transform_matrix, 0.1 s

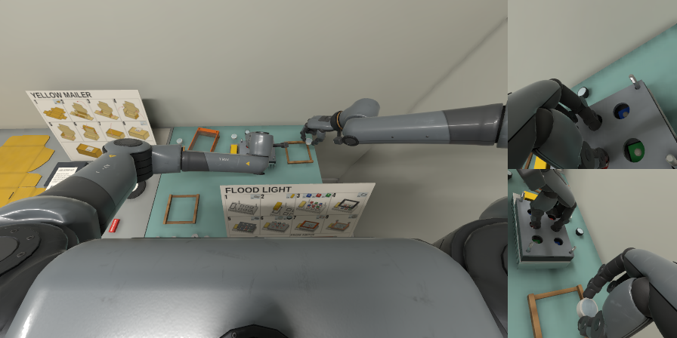R 541 -228 137, 0 -1 -100, 70 72 -1, 10, tips 16 30 123, 25 66 125, 6 45 64, -14 43 56. L 547 -12 58, 2 2 -100, -97 -24 -2, 10, tips 16 -28 124, 25 -64 125, 6 -44 66, -13 -42 59. Base. Head 0 62. Camera 115 0 687, 47 0 -88, 0 -100 0
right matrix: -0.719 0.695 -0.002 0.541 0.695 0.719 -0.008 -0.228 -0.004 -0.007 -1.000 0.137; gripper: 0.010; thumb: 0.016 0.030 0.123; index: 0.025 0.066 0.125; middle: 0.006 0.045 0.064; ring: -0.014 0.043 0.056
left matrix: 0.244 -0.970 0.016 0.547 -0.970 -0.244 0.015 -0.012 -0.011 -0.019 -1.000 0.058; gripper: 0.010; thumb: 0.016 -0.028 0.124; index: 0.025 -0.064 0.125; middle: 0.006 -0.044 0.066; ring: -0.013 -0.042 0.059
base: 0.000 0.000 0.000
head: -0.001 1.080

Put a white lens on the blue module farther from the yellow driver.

right gripper: 0.000; thumb: 0.018 0.041 0.120; index: 0.024 0.056 0.122
left matrix: 0.244 -0.970 0.018 0.548 -0.970 -0.244 0.016 -0.012 -0.011 -0.021 -1.000 0.059; thumb: 0.016 -0.027 0.124; index: 0.025 -0.065 0.125; ring: -0.013 -0.042 0.060
head: -0.002 1.079
